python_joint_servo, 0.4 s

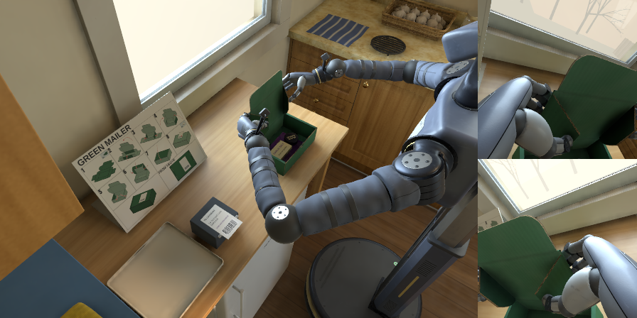R joints 42 47 -50 101 65 -28 69, 605 -99 1077, 10 89 -45, 99 -12 -2, 43, tips 13 16 125, 21 74 126, 4 73 126, -12 73 122, -27 79 110. L joints 66 49 -83 97 73 -14 74, 610 74 1075, 2 -89 -46, -100 -4 2, 43, tips 14 -16 124, 21 -74 126, 4 -74 125, -13 -74 122, -27 -88 110. Torso joints 800. Base. Camera 114 882 1957, 38 -53 -76, -81 -58 0
right.servo_j([0.726, 0.820, -0.871, 1.763, 1.126, -0.492, 1.201])
right.gripper.move(0.043)
right.move_thumb(0.013, 0.016, 0.125)
right.move_index(0.021, 0.074, 0.126)
right.move_middle(0.004, 0.073, 0.126)
right.move_ring(-0.012, 0.073, 0.122)
right.move_little(-0.027, 0.079, 0.110)
left.servo_j([1.153, 0.863, -1.443, 1.694, 1.268, -0.238, 1.295])
left.gripper.move(0.043)
left.move_thumb(0.014, -0.016, 0.124)
left.move_index(0.021, -0.074, 0.126)
left.move_middle(0.004, -0.074, 0.125)
left.move_ring(-0.013, -0.074, 0.122)
left.move_little(-0.027, -0.088, 0.110)
torso.move(0.800)
base.move(0.000, 0.000, 0.000)

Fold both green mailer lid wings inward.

right.servo_j([0.750, 0.824, -0.916, 1.714, 1.371, -0.397, 1.019])
right.gripper.move(0.025)
right.move_thumb(0.016, 0.036, 0.121)
right.move_index(0.021, 0.063, 0.124)
right.move_middle(0.004, 0.067, 0.124)
right.move_ring(-0.013, 0.068, 0.121)
right.move_little(-0.028, 0.069, 0.110)
left.servo_j([1.079, 0.842, -1.356, 1.637, 1.768, -0.221, 0.798])
left.gripper.move(0.036)
left.move_thumb(0.015, -0.022, 0.124)
left.move_index(0.021, -0.067, 0.125)
left.move_middle(0.004, -0.070, 0.125)
left.move_ring(-0.013, -0.067, 0.122)
left.move_little(-0.027, -0.091, 0.109)
